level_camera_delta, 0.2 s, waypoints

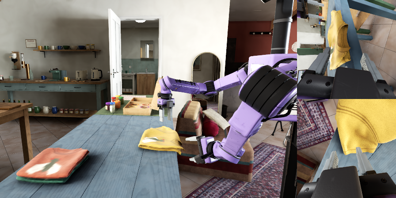R 104 333 1128, 0 100 -1, -83 -1 -56, 47. L 193 380 818, -47 35 81, 18 94 -30, 78. Base. Camera 1197, 0 19 98, 100 0 0

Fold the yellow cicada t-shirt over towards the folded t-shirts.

R500515496500499500500 L495505511501500501500 B500500500
